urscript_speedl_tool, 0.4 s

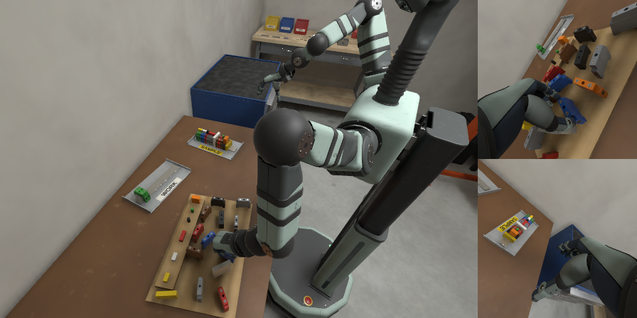R 151 440 887, 0 100 0, -82 0 58, 81, tips 13 -10 103, 18 89 104, 3 89 105, -11 90 102. L -5 658 306, 1 100 -1, 88 -1 -47, 29, tips 13 -10 105, 13 -67 105, 5 -37 61, -8 -34 55. Base. Camera 718, 3 68 74, 100 -5 0

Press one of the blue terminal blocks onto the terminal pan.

speedl(in_tool([0.000, 0.000, 0.000, 0.00, 0.00, 0.00]), a=5) # right
rq_move(0) # right
set_thumb([0.000, 0.000, 0.000]) # right
set_index([0.000, 0.000, 0.000]) # right
set_middle([0.000, 0.000, 0.000]) # right
set_ring([0.000, 0.000, 0.000]) # right
speedl(in_tool([0.002, 0.002, 0.010, 0.00, 0.00, 0.00]), a=5) # left
rq_move(155) # left
set_thumb([0.000, 0.006, 0.000]) # left
set_index([0.000, -0.008, 0.000]) # left
set_middle([0.000, 0.001, 0.002]) # left
set_ring([-0.001, 0.000, 0.003]) # left
set_base([0.000, 0.000, 0.000])
